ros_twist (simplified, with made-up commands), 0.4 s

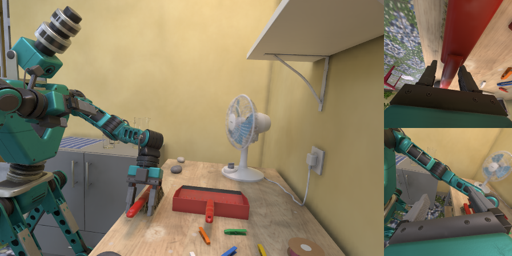R 327 -143 295, 16 95 -27, 91 -4 41, 94. L 537 -173 42, 0 -44 -90, 100 1 0, 52. Camera 734 -736 371, -11 98 -14, 99 12 6

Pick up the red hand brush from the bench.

right_twist: {linear: {x: 0.000, y: 0.000, z: 0.000}, angular: {x: 0.00, y: 0.00, z: 0.00}}
right_gripper: {position: 0.094}
left_twist: {linear: {x: 0.000, y: 0.001, z: -0.002}, angular: {x: 0.00, y: 0.00, z: 0.00}}
left_gripper: {position: 0.005}
